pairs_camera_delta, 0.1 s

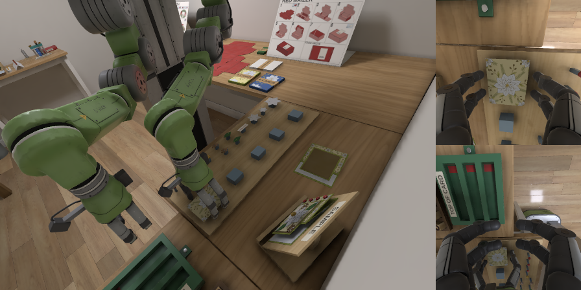R -185 173 464, 20 70 68, -70 -38 60, 22, tips 18 -19 131, 18 19 130, -18 19 131, -18 -19 130. L -32 147 561, 24 75 61, -69 -31 65, 83, tips 19 49 147, 18 -49 146, -18 -49 147, -18 50 147. Base. Camera 1312, -18 -72 -67

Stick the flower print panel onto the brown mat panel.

R: position x=+0 y=+0 z=+0 grip=-1 thumb thumb_x=+0 thumb_y=-1 thumb_z=+0 index index_x=+0 index_y=+0 index_z=+0 middle middle_x=+0 middle_y=+0 middle_z=-1 ring ring_x=+0 ring_y=+0 ring_z=+0 | L: position x=+0 y=+2 z=+4 rotation rx=-2.6 ry=+2.1 rz=-1.5 grip=+1 index index_x=+0 index_y=-1 index_z=+0 middle middle_x=+0 middle_y=+0 middle_z=+0 ring ring_x=+0 ring_y=+1 ring_z=+0 | base forward=+0 left=+0 turn_left=+0.0
